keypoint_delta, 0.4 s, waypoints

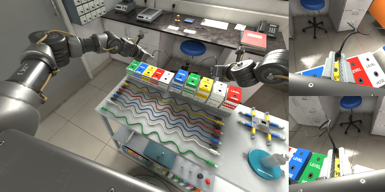R 356 418 510, 2 58 81, 100 0 -2, 11. L 44 462 680, 68 58 45, 55 0 -83, 11. Base. Camera 615, 0 78 63, 100 0 0

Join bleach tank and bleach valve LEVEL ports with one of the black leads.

R498520493509500500488500500 L497525493496498506507498489 B500500500
